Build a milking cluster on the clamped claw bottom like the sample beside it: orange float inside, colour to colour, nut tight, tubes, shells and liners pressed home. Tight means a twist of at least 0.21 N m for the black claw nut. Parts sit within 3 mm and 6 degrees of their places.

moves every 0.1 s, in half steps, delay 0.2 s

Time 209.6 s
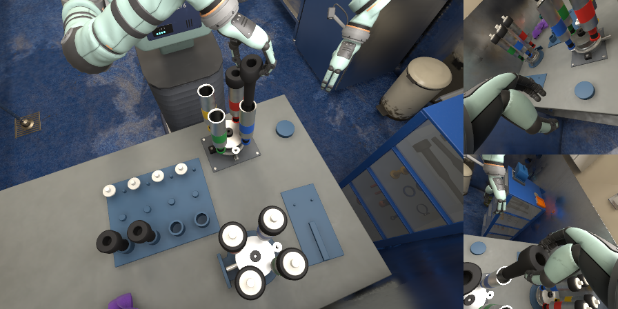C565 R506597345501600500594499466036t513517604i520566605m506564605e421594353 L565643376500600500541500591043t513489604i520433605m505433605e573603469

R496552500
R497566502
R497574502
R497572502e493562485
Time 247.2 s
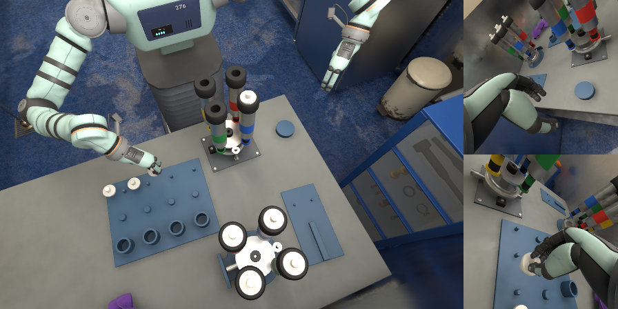C565 R438664320500600500594500467006t513529605i521547605m505548605e356646355 L564643376500600500541500591043t513489604i520433605m505433605e573603469

R533402527
R538406531500498500500i499494498
R544410534500496500500t500512496e550446474
R552414538e560448475
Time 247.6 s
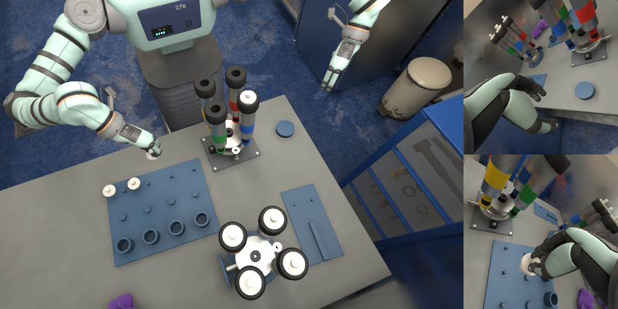C565 R445643325500600500595500468006t513529605i520548606m506548606e362631348 L564643376500600500541500591043t513489604i520433605m505433605e573603469

R555418543501498497500t501513496
R560424547501496497500
R563430548m499492496
R567436550500498500500
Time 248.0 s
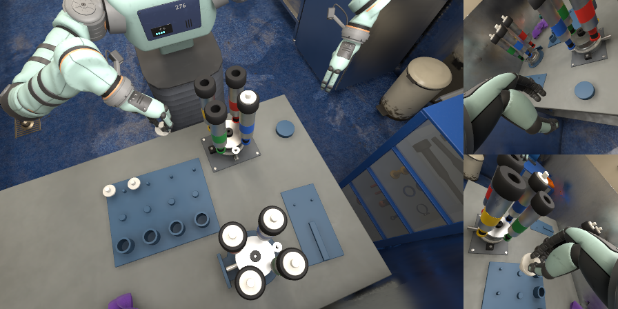C565 R457625334500600500596500471006t513529605i520547606m506548606e375618344 L564643376500600500541500591043t513489604i520433605m505433605e573603469

R570440553500498500500
R571446555
R575454557501496497500e580464507
R576462559e585472511
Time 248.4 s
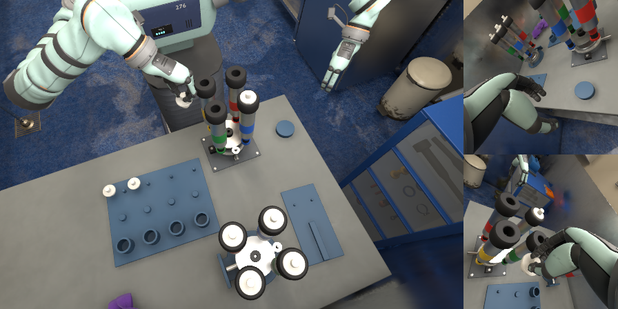C565 R475610346499600500596501472006t513529605i520547606m505548605e391604344 L565643376500600500541500591043t513489604i520433605m505433605e573603469

R576472559
R571488555499498498500
R562500546
R539514532
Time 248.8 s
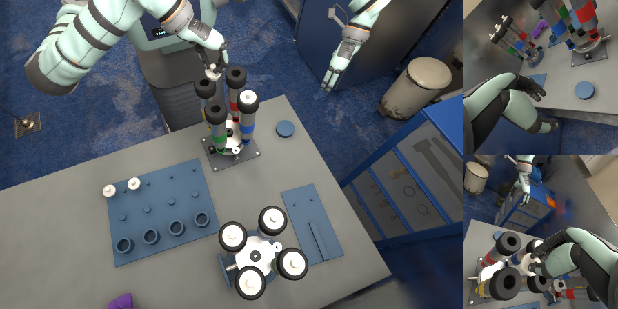C565 R492605359499600500597501474006t513529605i520547606m505548605e408598348 L565643376500600500541500591043t513489604i520433605m505433605e573603469

R518524517
R504516507
R497504502
hold
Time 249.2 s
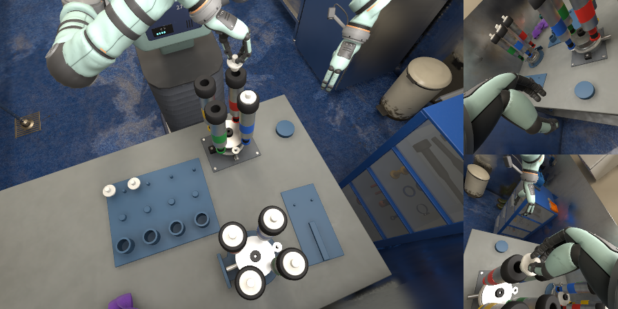C565 R498609363500600500597500475006t513529605i520547606m505548605e413599349 L564643376500600500541500591043t513489604i520433605m505433605e573603469

hold
hold
hold
R496498500t500513496i498494497m500493497
hold
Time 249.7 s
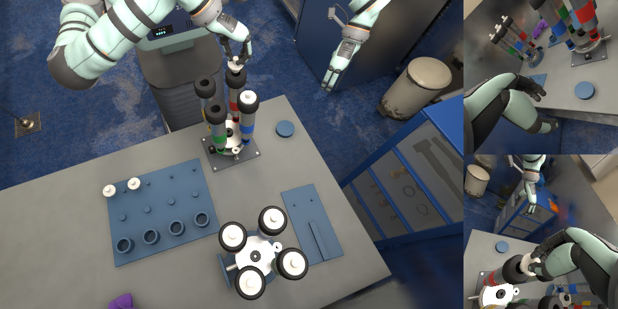C565 R498609363500600500597500475006t513529605i520547606m505548605e413599349 L565643376500600500541500591043t513489604i520433605m505433605e573603469

hold
hold
R495498503497500499500
R496502505
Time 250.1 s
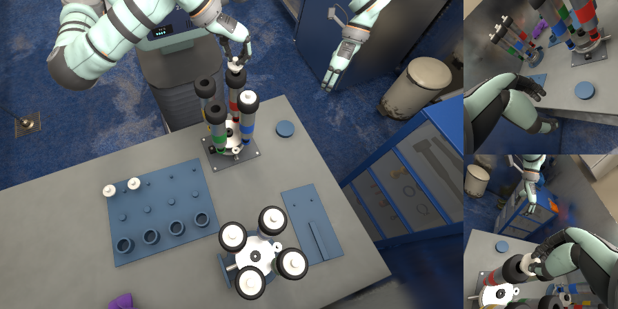C565 R498609363500600500597500475006t513529605i520547605m505548606e413599349 L564643376500600500541500591043t513489604i520433605m505433605e573603469

R498514504497498499500
R497526502
R496530500
R497524502
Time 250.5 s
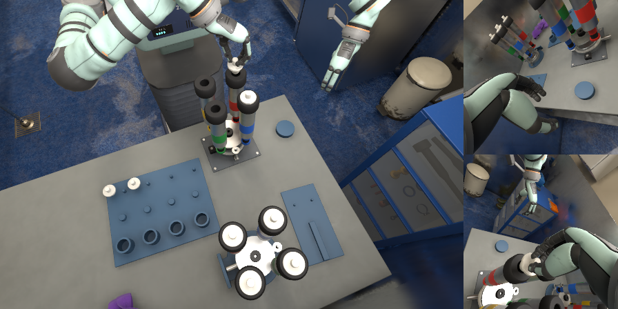C565 R498611364500600498597499475006t513529605i520547605m505548606e412601348 L565643376500600500541500591043t513489604i520433605m505433605e573603469

R497512502
R497502502
Re504508500
hold
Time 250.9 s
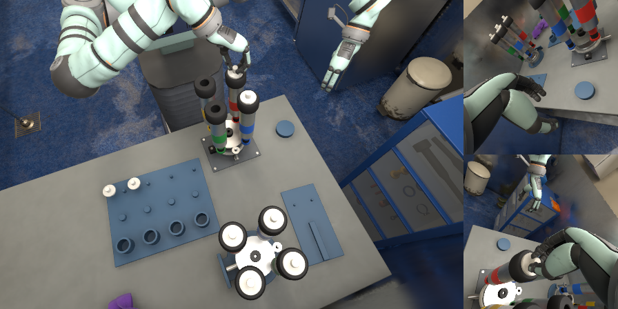C565 R498616364500600498597499476006t513529605i520547605m505548606e412604347 L565643376500600500541500591043t513489604i520433605m505433605e573603469

hold
Rt500509497i499495499m500495498
R497496502t500503499i500498499m500498499
Rt500499500i500501500m500501500
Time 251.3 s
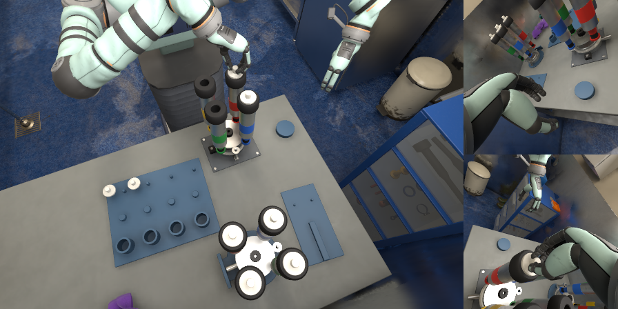C565 R498616364500600498597499476006t513529605i520548605m505548606e412604347 L565643376500600500541500591043t513489604i520433605m505433605e573603469

R497492499t500499500m500501500
R496474500t500498500i500502500m500502500
R494456501t500498500i500502500m500502500
R482452494t500495500i500506500m500506500
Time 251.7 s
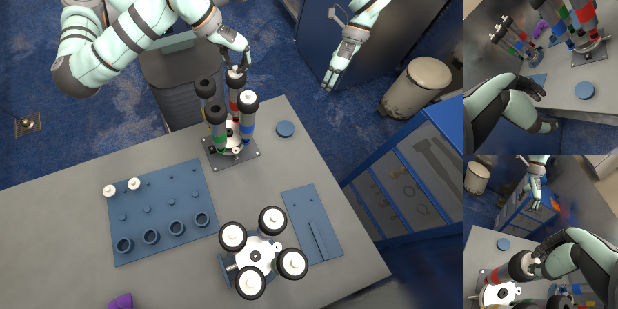C565 R498614363500600498597499476010t513527605i520549605m505550606e412603347 L565643376500600500541500591043t513489604i520433605m505433605e573603469

R467460485t500491500i500511500m500510500
R446480470i500509500m500509499
R428500460m500505499e442524482
R418520452e431542479
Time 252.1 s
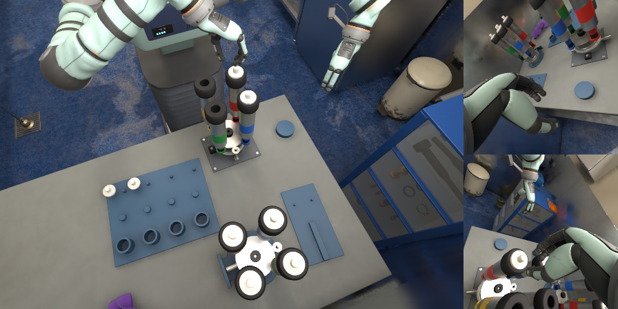C565 R492606360501600498597499476027t513520605i520559605m505559606e406599347 L565643376500600500541500591043t513489604i520433605m505433605e573603469

R417532450
R418538452
R419542453501500502500
R419548453
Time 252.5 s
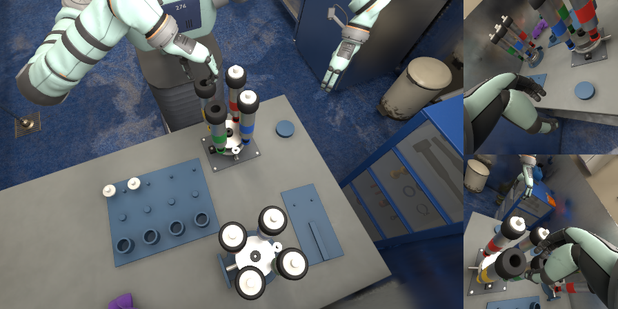C565 R474613348501600498597498476030t512518605i520560605m505561605e389608343 L564643376500600500541500591043t513489604i520433605m505433605e573603469

R422550454e429558507
R425552455e434560511
R425556455501502502500e435556517
R428558455
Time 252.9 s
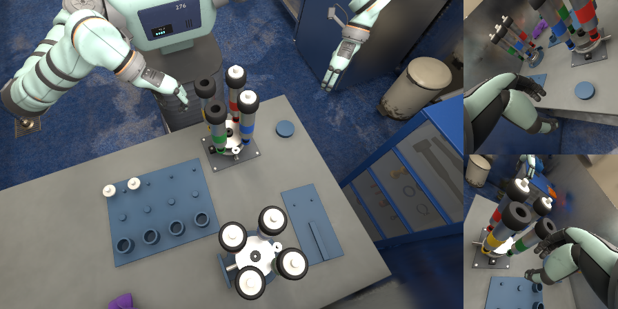C565 R457625338501600498597499476030t512518605i520560605m505561605e372620344 L564643376500600500541500591043t513489604i520433605m505433605e573603469

R429558457
R430562459
R433562459501500502500
R435566460e460552530
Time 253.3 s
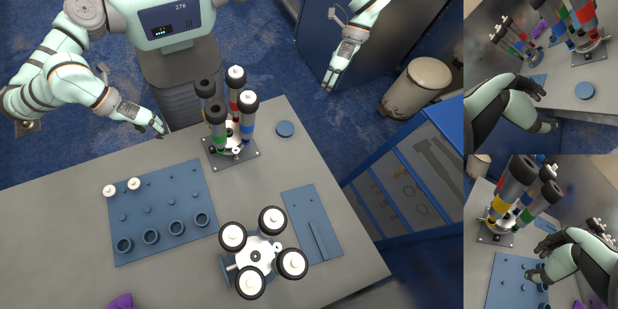C565 R440640327501600499597499475030t512518605i520560605m505561605e358631350 L564643376500600500541500591043t513489604i520433605m505433605e573603469

R436570462e465554531
R440572464e471550532
R443574465e477548531
R450580472e485550528
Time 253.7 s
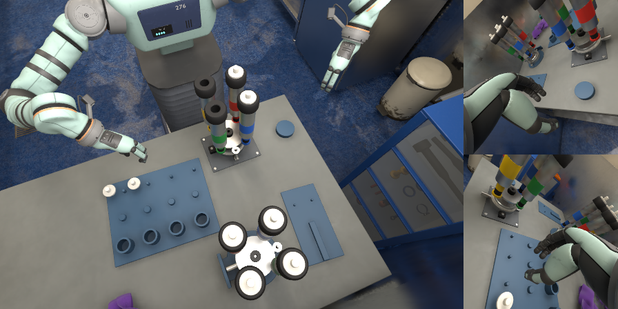C565 R428654319500600500597500475030t512518605i520560605m505561605e349642357 L564643376500600500541500591043t513489604i520433605m505433605e573603469

R460580478
R475566487500500500500
R488550496
R498524501
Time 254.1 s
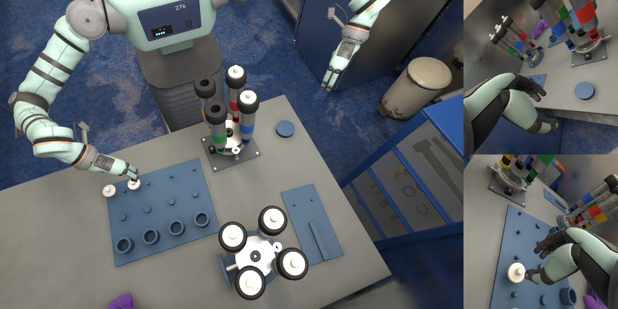C565 R419672313501600500597499475030t512518605i520560605m505561605e346652364 L564643376500600500541500591043t513489604i520433605m505433605e573604469

R501504502
hold
hold
hold
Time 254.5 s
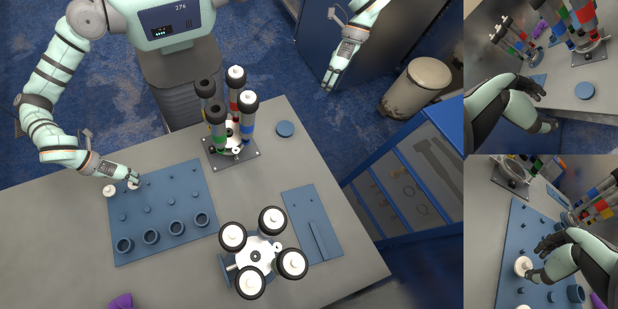C565 R419675313500600500597500475030t512518605i520560605m505561605e346654365 L564643376500600500541500591043t513489604i520433605m505433605e573604469

hold
R499498503
hold
R499496503
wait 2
R501510502t500505499i500497500m500498500
R501522502t500508499i500495500m500496500
R498524501t500507500i500495500m500496500
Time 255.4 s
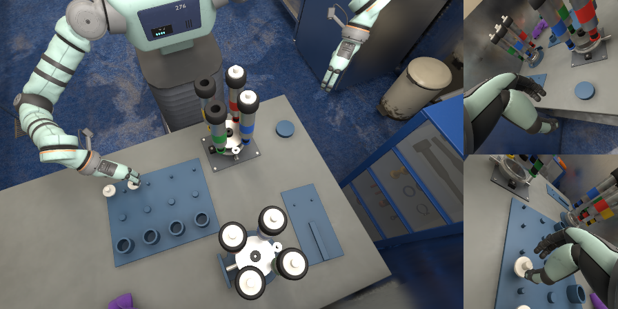C565 R420676313500600500597500475029t513518605i520560605m505560605e346655365 L564643376500600500541500591043t513489604i520433605m505433605e573604469

R498520501501500502500i500495500m500496500
R499510503t500503500i500495500m500496500
Rt500505500i500495500m500496500
Rt500505500i500495500m500496500
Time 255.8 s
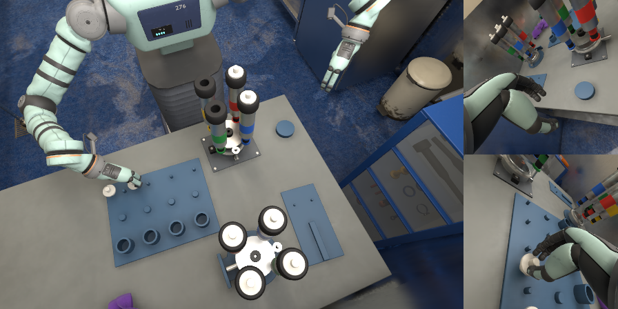C565 R420681313500600500597501475016t513525605i520553605m505555605e347657366 L564643376500600500541500591043t513489604i520433605m505433605e573604469

Rt500505500i500494500m500496500
Rt500505500i500494500m500496500
Rt500500499i500500499m500495500
Rt501505498i499497498m500499499
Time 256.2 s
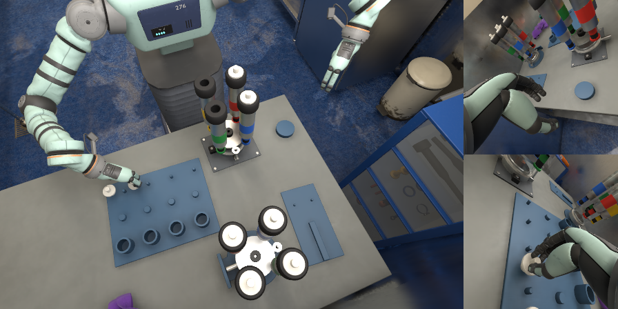C565 R420681313500600500597501475008t512529605i521548606m505551605e347657366 L564643376500600500541500591043t513489604i520433605m505433605e573604469

Rt501510496i499496498m500498498
Rt501512497i499495499
R498494501t501510497m500497499
R498478501m500496498
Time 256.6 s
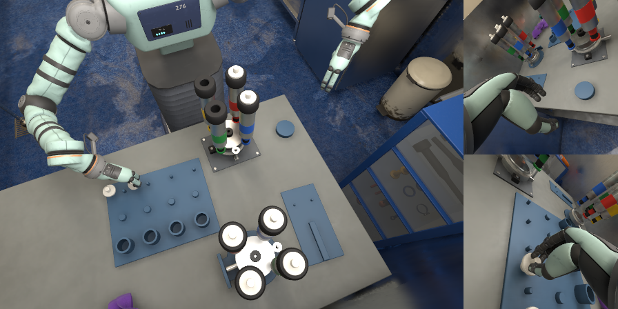C565 R420681313499600500597501475007t513530604i520548605m505551605e347657366 L564643376500600500541500591043t513489604i520433605m505433605e573604469

R502458503i499494498m500495498
R517438508e511474479
R531422512t501509497
R544414518
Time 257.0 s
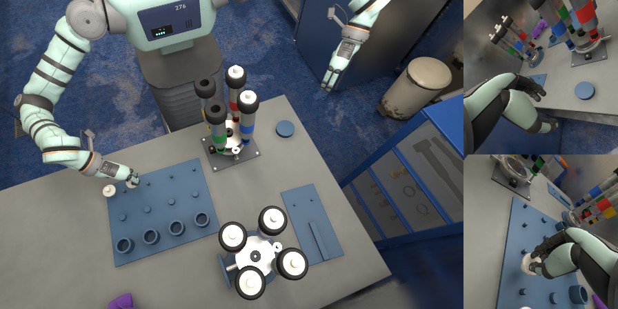C565 R421673314499600500597501475006t513531604i521547606m505551605e347653363 L564643376500600500541500591043t513489604i520433605m505433605e573603469

R553412521t501510497
R560414521
R561418523499500498500
R565420525e554460462
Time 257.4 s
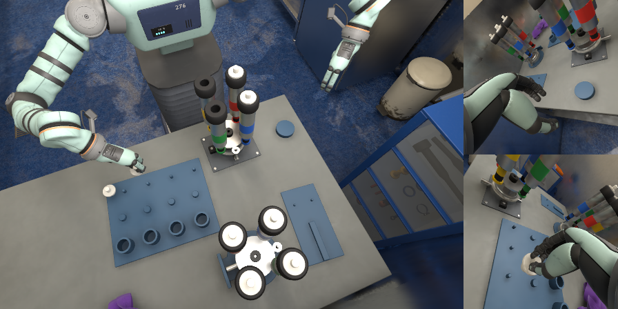C565 R434652318499600500597501475006t513531604i521547606m505551605e353642355 L564643376500600500541500591043t513489604i520433605m505433605e573603469

R565420525
R567420524
R567422524
R569424528
